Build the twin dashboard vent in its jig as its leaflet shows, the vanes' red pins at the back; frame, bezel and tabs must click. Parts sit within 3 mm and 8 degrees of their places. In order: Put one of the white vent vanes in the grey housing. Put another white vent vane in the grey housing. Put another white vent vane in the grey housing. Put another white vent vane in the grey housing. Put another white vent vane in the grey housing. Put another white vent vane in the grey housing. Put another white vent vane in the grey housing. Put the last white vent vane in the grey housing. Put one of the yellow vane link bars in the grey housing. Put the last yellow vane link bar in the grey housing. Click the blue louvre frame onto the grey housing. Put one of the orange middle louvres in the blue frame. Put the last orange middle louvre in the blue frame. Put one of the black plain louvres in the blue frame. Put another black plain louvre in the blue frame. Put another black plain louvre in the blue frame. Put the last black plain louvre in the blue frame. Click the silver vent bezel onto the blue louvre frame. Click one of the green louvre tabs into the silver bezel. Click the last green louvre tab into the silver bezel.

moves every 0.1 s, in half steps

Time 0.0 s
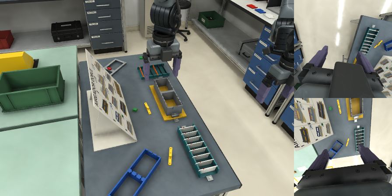C542 R515609401500600500597500526094e461514443 L613621388500600500403500474094e648594466

hold
B500500505
B500500519
B500500536
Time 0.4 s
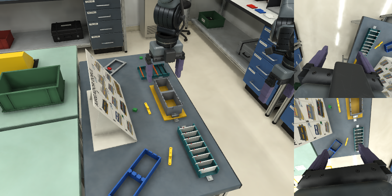C542 R518609399500600500596500528094e463514439 L615621389500600500404500472094e649594467

B500500551
B500500560
B500500564
B500500562
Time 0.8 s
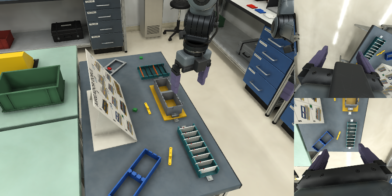C542 R540609386500600500588500547094e476514417 L638621395500600500412500453094e654594477

B500500554
B500500540
B500500523
hold
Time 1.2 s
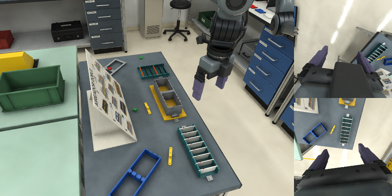C542 R553609381500600500583500556094e488514403 L649621400500600500417500444094e657594485

hold
B500500500
hold
R500504500
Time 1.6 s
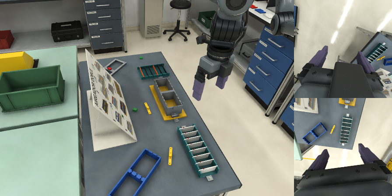C542 R553609380500600500583500556094e488514403 L649621400500600500417500444094e657594485

R497508500500498500500
R496512501501496499500e497502503
R494514502e494508505
R491520502500496497500e494512508
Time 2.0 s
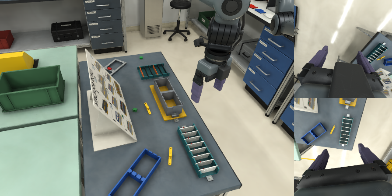C542 R552611381501600501582499557094e488515403 L649621400500600500417500444094e657594485

R493526504502494496500e490512509
R493528504502492496500e488516511
R493532507502492496500e492520509
R494538508502490496500e490524509
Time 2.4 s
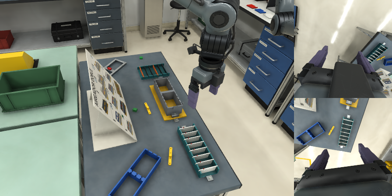C542 R550618382504600502578496562094e485518405 L649621400500600500417500444094e657594485

R495542510500488494500e492528509
R498544513500488494500e493526507
R499550517500488494500
R502552520502484493500e495532507
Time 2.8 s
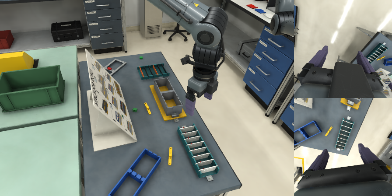C542 R549628385508600503572492569094e484524407 L649621400500600500417500444094e657594485

R502554520500482494500e497534505 Le501502499
R506556524500482494500e503534503
R510562526500478494500e503534500
R511562533502478496500e507540499
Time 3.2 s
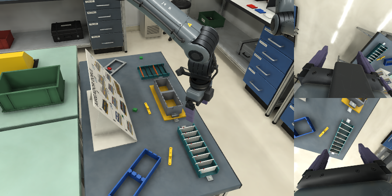C542 R551642390511599506559489580094e484532408 L649621400500600500417500444094e657594485

R511558533499476496500e509534498
R511558533497474497500e510532496
R512554532499474499500e512534495
R511554533499472499500e516532491
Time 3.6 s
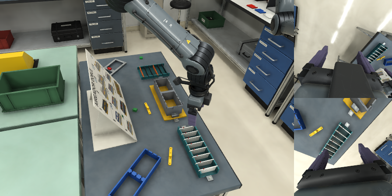C542 R554654398512599507542488590094e486540407 L649621400500600500417500444094e657594485

R509552532497470500500e521528487
R508548530497470500500e521524487
R505544527497472500500e521522487
R501542526496472501500e521520487
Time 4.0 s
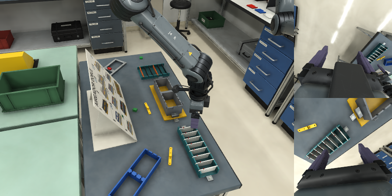C542 R555665404510599507520491597094e491546404 L649621400500600500417500444094e657594485

R500538521494470502500e522518486
R497534518494470502500e524514484
R493530514496472504500e522510483
R491526511496474504500e521508484
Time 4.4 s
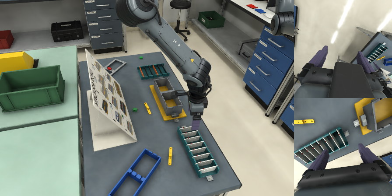C542 R554671407507600506501494600094e495549401 L649621400500600500417500444094e657594485

R490524506494476505500e519506486
R490520504494478505500e518504487
R489516502496480504500e516502488
R489514499496484504500e512500489
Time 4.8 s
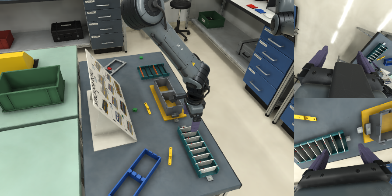C542 R552676408503600502483498599094e499550398 L649621400500600500417500444094e657594485

R490510498496486504500e513502491
R492508497497488503500e509502495
R493506498499492501500e504500496
R496504501499496501500
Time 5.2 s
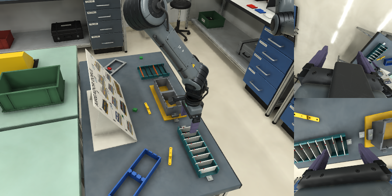C542 R550678408500600500475500597094e501550396 L649621400500600500417500444094e657594485

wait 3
R500500500500500500460
R500500500500500500460
R500500500500500500460
hold
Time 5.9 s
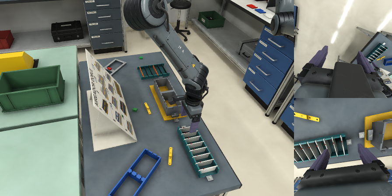C542 R550678408500600500474500597083e502550396 L649621400500600500417500444094e657594485

R500500500500500500460
R500500500500500500460
R500500500500500500460
R500500500500500500460
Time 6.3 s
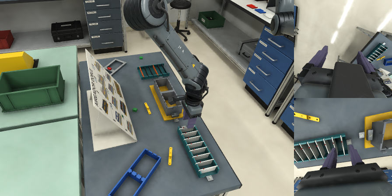C542 R550678408500600500474500597034e502550396 L649621400500600500417500444094e657594485

hold
hold
hold
hold
R501504499
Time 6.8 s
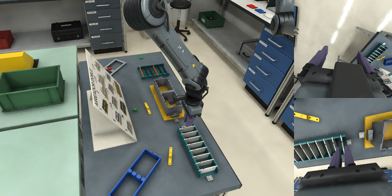C542 R550678408500600500474500597014e502550396 L649621400500600500417500444094e657594485

R501516499
R501528499
R500534500501500501500
R500534500
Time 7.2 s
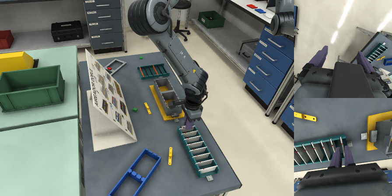C542 R550685408500600500474500597014e504554396 L649621400500600500417500444094e657594485

R501526499
R499518501
R497510500
R500506500
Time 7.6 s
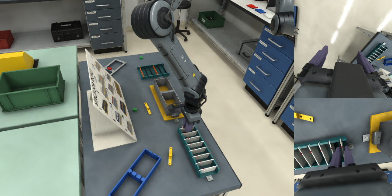C542 R550688408499600500474500597014e506557396 L649621400500600500417500444094e657594485

hold
hold
R500500500500500500486
hold
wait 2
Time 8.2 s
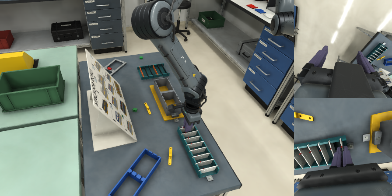C542 R550688408500600500474500597008e507557396 L649621400500600500417500444094e657594485

hold
hold
R499494499
R499480499
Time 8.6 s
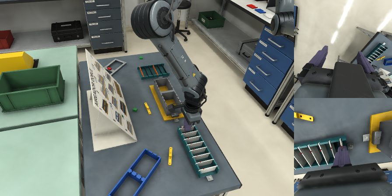C542 R550687408500600500474500597002e506557396 L649621400500600500417500444094e657594485

R500462500
R500440503
R495428512
R485438532
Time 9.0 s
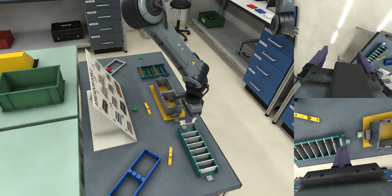C542 R549674410500600500474500597002e500549397 L649621400500600500417500444094e657594485

R480456555500500503500e475474511
R470476580500500506500e484490512
R464486596498500507500
R460490602498500507500
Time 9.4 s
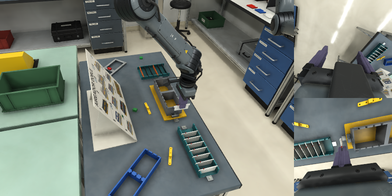C542 R543669428495600499474500597002e495546400 L649621400500600500417500444094e657594485

R461490604498500507500
R461490601500500506500
R463492597500500506500
R467494580498500504500
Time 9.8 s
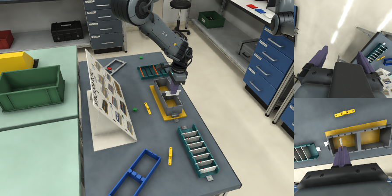C542 R534667450491600498474499597002e492549404 L649621400500600500417500444094e657594485

R478500560498500504500
R488510535
R495516515
R498512504
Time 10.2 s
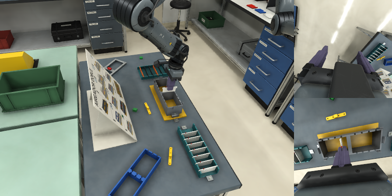C542 R532669456489599498474500597002e493554406 L649621400500600500417500444094e657594485

hold
hold
hold
R500514500
R500528500499498499500
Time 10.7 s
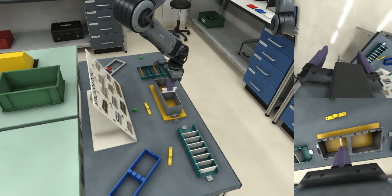C542 R532670456489599498474500597002e494556406 L649621400500600500417500444094e657594485

R500532500
R500526500500500500500
R506518500
R507510502
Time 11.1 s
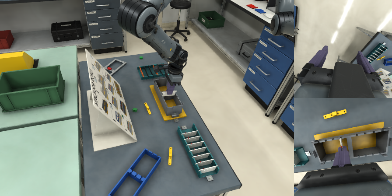C542 R532676456490599497474500596002e496560406 L649621400500600500417500444094e657594485

R504506502
R501508501500500497500
R500516500503500492500
R497520500504500486500e485494510
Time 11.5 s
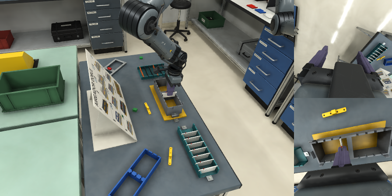C542 R532679456492600498474500596002e496561407 L649621400500600500417500444094e657594485

R499516499504500486500e482494513
R499512499502500490500e488496511
R499506499
hold
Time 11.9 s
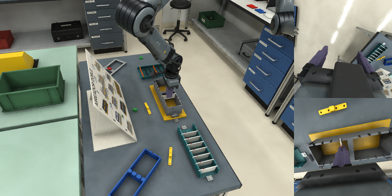C542 R532681456500600500474500596002e494560409 L649621400500600500417500444094e657594485

hold
hold
R500500500500500500512
hold
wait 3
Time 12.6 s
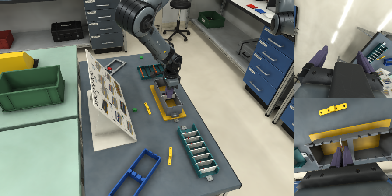C542 R532681456500600500474500596014e494560409 L649621400500600500417500444094e657594485

hold
R500492500
R500478500
R500462494
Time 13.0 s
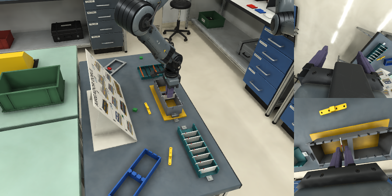C542 R532680456500600500474500596014e493558409 L649621400500600500417500444094e657594485

R505450485
R514458464
R522480440
R530498420
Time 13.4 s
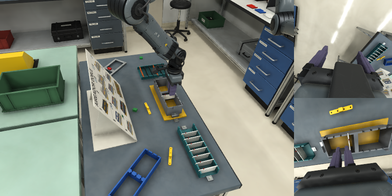C542 R535671449500600500474500596014e489549408 L649621400500600500417500444094e657594485

R536506404
R536510399
R536512399
R538512397e529502472
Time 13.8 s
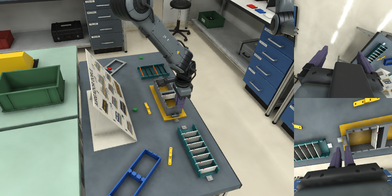C542 R543673427500600500474500597014e492548403 L649621400500600500417500444094e657594485

R538510397
R536514404
R531522417
R525536438
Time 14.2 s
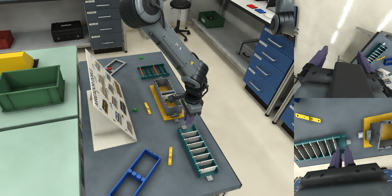C542 R549676408500600500474500597014e499550398 L649621400500600500417500444094e657594485

R515552463
R507554483
R502544496
R500526500
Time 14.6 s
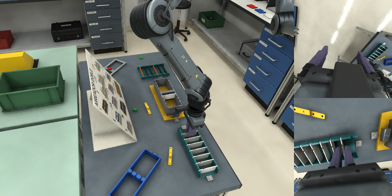C542 R552687400500600500474500597014e506557397 L649621400500600500417500444094e657594485

R499510501
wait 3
R500500500500500500486
hold
hold
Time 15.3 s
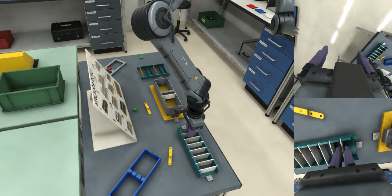C542 R552688401500600500474500596014e506558397 L649621400500600500417500444094e657594485

hold
hold
hold
R500494500
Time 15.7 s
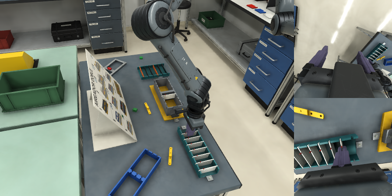C542 R552688401500600500474500596002e506558397 L649621400500600500417500444094e657594485

R500480500
R500462500e485472495
R497444503e478460496
R495438512
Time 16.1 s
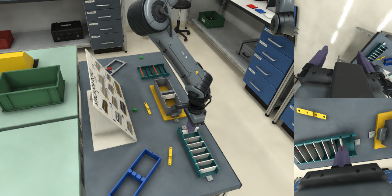C542 R552682401500600500474500596002e503552396 L649621400500600500417500444094e657594485

R488448529
R481464551500500503500
R473476572500500506500
R468484584500500506500
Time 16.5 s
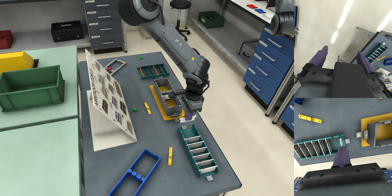C542 R548671411498600499474500596002e497547399 L649621400500600500417500444094e657594485

R465488590500500506500
R463488591498500504500
R464486593498500504500
R465486590500500506500
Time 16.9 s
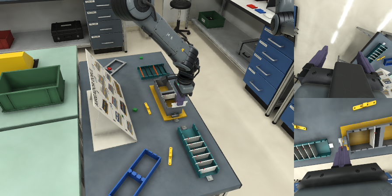C542 R540668432494600498474500596002e492547403 L649621400500600500417500444094e657594485

R466488586500500506500e492508512
R471492573498500504500e497510508
R480500555498500504500
R486510536
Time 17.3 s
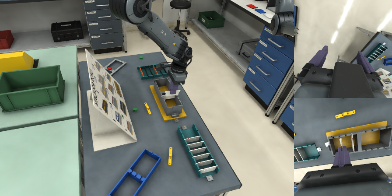C542 R534667447490600498474500597002e491549406 L649621400500600500417500444094e657594485

R493518519
R498518507
hold
R500502500
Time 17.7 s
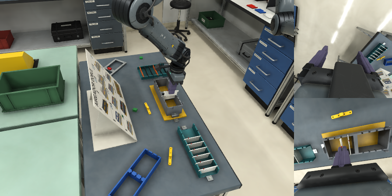C542 R533670450490599498474500597002e492553406 L649621400500600500417500444094e657594485

hold
hold
hold
R501512499
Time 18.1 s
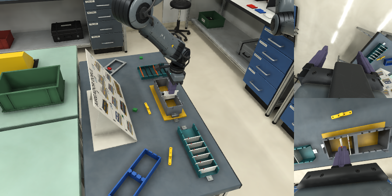C542 R533670450490599498474500597002e492552406 L649621400500600500417500444094e657594485

R501524499499500501500
R501528501
R501524501
R504516502
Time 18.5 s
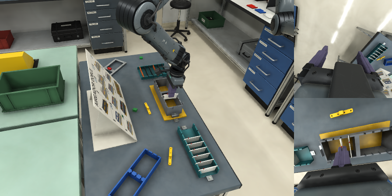C542 R533676450489599497474500597002e495557406 L649621400500600500417500444094e657594485

R507510502
R507508502
R503508500502500496500
R500516500504500489500
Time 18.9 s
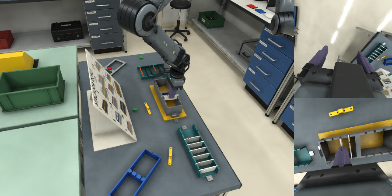C542 R534678451491600498474500597002e496558406 L649621400500600500417500444094e657594485

R497520500505500485500
R499516499502500487500
R499512499501500492500
hold
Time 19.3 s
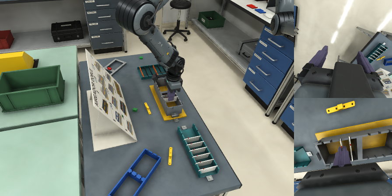C542 R534681451499600499474500597002e494558407 L649621400500600500417500444094e657594485

R499502499
R500502500500500500500
hold
R500502500500500500512
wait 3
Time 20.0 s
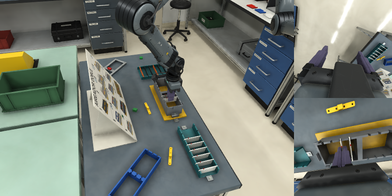C542 R533681450500600500474500597012e494557407 L649621400500600500417500444094e657594485

R500500500
hold
R500496500
R500484500
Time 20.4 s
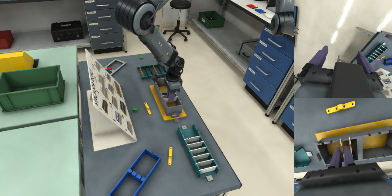C542 R533681450500600500474500596014e494557407 L649621400500600500417500444094e657594485

R500470497
R504456489
R510452475
R517468450
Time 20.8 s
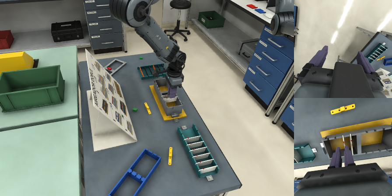C542 R534674449500600500474500597014e490550407 L649621400500600500417500444094e657594485

R527490428
R533504410
R537512400e524496473
R538514397e530502471
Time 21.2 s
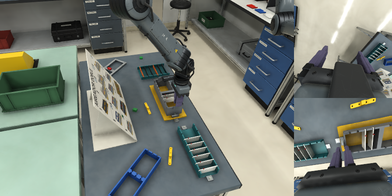C542 R541672429500600500474500596014e492547403 L649621400500600500417500444094e657594485

R539514396e528506475
R538512397e531508475
R537514400e536508474
R536518407
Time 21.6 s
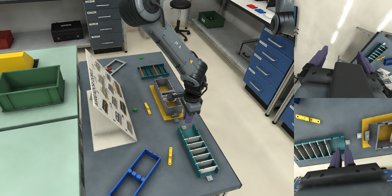C542 R549675409500600500474500597014e499548397 L649621400500600500417500444094e657594485

R530524423
R520540447
R510552469
R504550489
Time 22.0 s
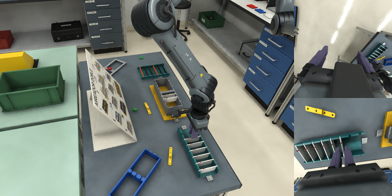C542 R554684394500600500474500597014e508554394 L649621400500600500417500444094e657594485

R501536499
R500518500
hold
hold
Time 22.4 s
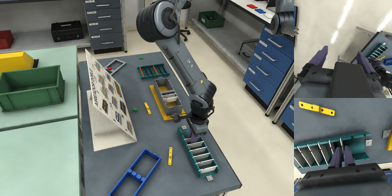C542 R554689393500600500474500596014e510557394 L649621400500600500417500444094e657594485

hold
R500500500500500500486
hold
hold
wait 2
